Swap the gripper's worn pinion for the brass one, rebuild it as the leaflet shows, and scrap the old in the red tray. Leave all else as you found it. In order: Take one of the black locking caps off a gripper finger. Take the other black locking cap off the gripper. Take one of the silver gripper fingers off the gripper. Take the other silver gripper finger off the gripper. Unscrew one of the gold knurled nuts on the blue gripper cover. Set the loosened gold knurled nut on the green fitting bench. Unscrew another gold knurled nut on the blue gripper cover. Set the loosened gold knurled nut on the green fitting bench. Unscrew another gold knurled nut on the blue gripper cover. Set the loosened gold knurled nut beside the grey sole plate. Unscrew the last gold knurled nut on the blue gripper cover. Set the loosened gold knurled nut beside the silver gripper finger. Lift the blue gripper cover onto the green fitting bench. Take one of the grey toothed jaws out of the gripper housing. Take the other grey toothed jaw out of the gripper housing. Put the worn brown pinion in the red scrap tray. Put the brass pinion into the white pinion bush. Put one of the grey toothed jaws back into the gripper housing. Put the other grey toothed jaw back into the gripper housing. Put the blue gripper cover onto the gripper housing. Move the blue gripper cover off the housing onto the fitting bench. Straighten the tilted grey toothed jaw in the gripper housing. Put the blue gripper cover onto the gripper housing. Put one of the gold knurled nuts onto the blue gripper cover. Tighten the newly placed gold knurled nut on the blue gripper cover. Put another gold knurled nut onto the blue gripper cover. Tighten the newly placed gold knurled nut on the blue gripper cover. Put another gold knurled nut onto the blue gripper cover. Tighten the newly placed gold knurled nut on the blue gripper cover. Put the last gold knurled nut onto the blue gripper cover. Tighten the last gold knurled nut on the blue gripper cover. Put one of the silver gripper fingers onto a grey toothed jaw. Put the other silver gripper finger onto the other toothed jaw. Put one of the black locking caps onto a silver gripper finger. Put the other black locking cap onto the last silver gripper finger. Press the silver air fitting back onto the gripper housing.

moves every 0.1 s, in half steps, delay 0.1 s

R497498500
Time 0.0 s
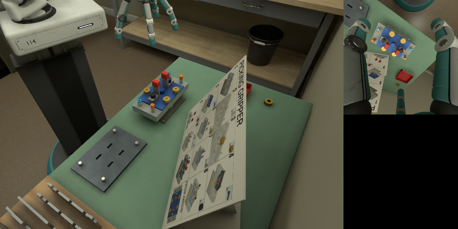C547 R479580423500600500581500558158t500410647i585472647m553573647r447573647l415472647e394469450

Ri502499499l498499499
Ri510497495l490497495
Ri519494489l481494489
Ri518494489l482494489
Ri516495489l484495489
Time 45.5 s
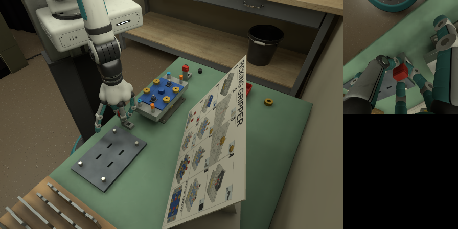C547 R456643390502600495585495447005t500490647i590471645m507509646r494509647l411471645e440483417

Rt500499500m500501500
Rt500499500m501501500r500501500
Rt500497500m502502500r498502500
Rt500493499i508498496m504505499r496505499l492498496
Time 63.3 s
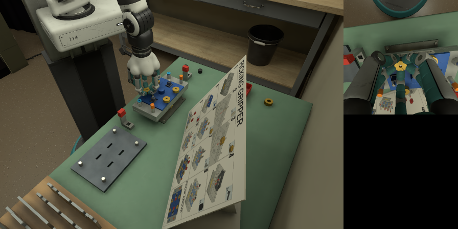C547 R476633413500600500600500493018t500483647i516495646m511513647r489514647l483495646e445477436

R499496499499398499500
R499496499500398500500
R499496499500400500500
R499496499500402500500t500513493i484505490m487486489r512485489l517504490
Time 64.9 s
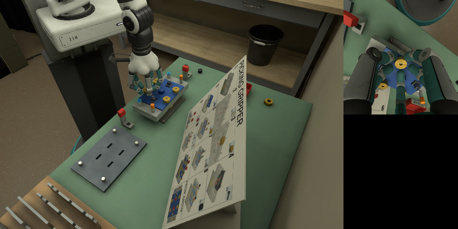C547 R476632413500600500586500551032t500476646i523493646m514520647r486519647l478493646e443476437

R497498500500602500500
R497498500500600500500
R497500500500600500500
R499500501500602500500
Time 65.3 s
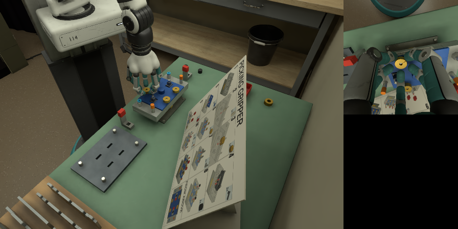C547 R476632413500600500599500485031t500476647i523493646m514519647r486519647l478493646e443476437

R499498501500602500500
R497498500501600499500
R497498500501600499500
R497498500500602500500
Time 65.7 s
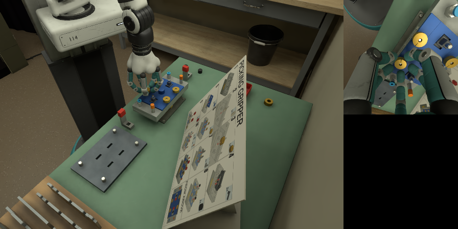C547 R476632413499600500560500420031t500476647i523493646m514519647r486519647l478493646e443476437

R497498500500602500500
R497498500500600500500
R497500500500600500500
R497500500500600500500
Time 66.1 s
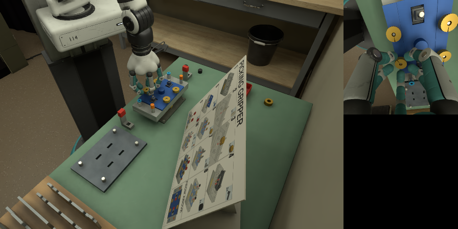C547 R476632413500600500477500403031t500476647i523493646m514519647r486519647l478493646e443476437

R497498500500602500500
R497500500500602500500
R497502500500600500500
R499502501500600500500
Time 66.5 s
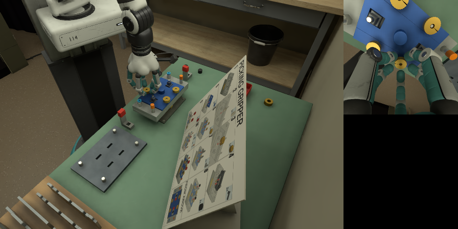C547 R476632413500600501420500439031t500476647i523493646m514519647r486519647l478493646e443476437

R499502501500598500500t500502500i499500500m499499500r501499500l501500500
R497504500499588501500t500505500i497501501m497496500r503496500l504501501
R499502499499572501500
R499500499499540499500t500505500i496502500m497496500r503496500l504501500
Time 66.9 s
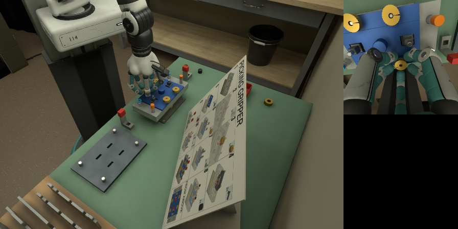C547 R476633413500600501401500510030t500477647i522493646m513518647r487519647l478493646e444477436

Rt500505500i495502500m497495500r503496500l506502500
R497498500500502500500t500501500i495502500m500500499r500499500l506502500
Rt500500499i497501499m500500499r500500499l501500499
Rt500507496i492503495m494492494r506491494l509503494
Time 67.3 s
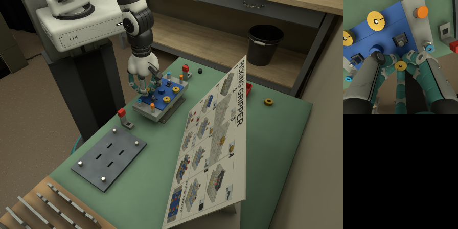C547 R476633413500600500406500535021t500482647i518494647m511515648r489516648l482494648e444477436

Rt500513493i484505490m488484490r512484489l517506489
Rt500517491i478507486m485480486r515479486l523508485
R497498500500484500500i479507486r514480486
R497498500500456500500
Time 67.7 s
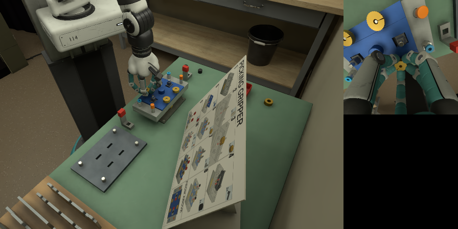C547 R476633413500600500406500535019t500483646i517494646m510514646r490515646l483494647e445477436

R497498500501428499500m487481487
R497498500501410499500
R497498500500402500500
R499498501499400499500
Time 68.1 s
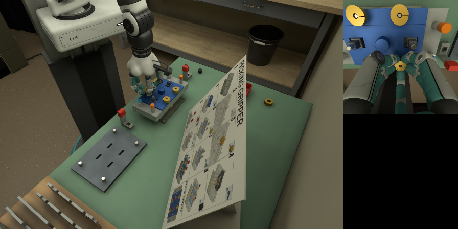C547 R476633413500600501400500496018t500483646i516494646m509514646r490514647l483494647e445477436

R497498500500398500500
R497498500500398500500m488480486l521510486
R497498500501400499500
R497498500501400499500
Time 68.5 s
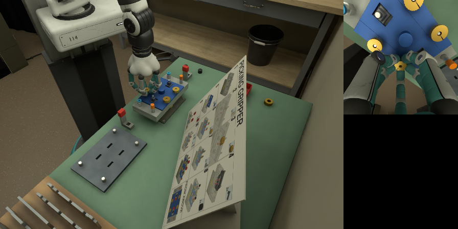C547 R476633413499600500439500420018t500483646i516494646m509514646r490514647l483494647e445477436

R497498500500398500500
R497498500500398500500
R497498500500400500500
R497498500500400500500
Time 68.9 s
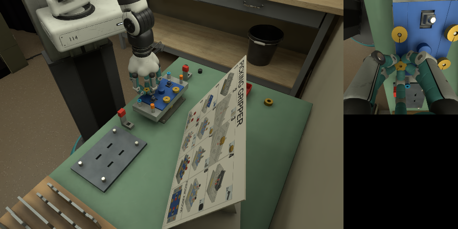C547 R476633413500600500513500401018t500483646i516494646m510514646r490514647l483494647e445477436

R497498500500398500500
R497498500500398500500
R497498500500398500500
R497498500500398500500t500516491i480509487r513481486l521510486
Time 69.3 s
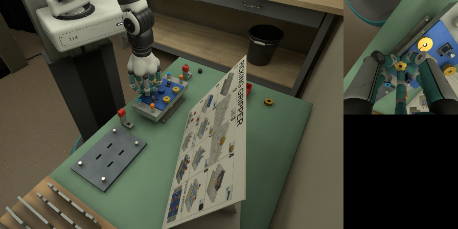C547 R476633413500600500579500438018t500483646i516494646m510514646r490514647l483494646e445477437

R497498500500400500500
R499496499500400500500
R499496499500398500500
R499498499500398500500
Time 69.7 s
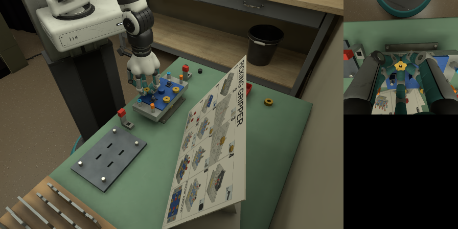C547 R476633413500600500599500511018t500483646i516495646m510514646r490514647l483494647e444476437

R499498499500400500500
R499496499500400500500
R499498499500398500500
R497498500500406500500t500508496i489504494m494490494r506490494l511505494
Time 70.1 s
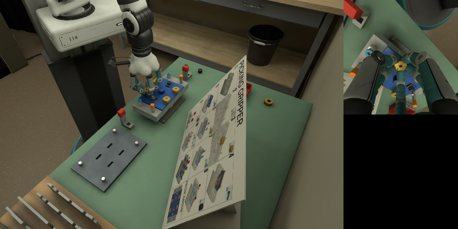C547 R476633413500600500563500578018t500483646i516495646m510514646r490514647l483494646e444476437

R497496500500420500500t500499500i499500500m500499500r500499500l500500501
R497496500500444500500i501500500m500501500r500501500l499500500
R497496500500474500500t500499500
R497496500500510500500i500500499m500500499r500500499l499500499
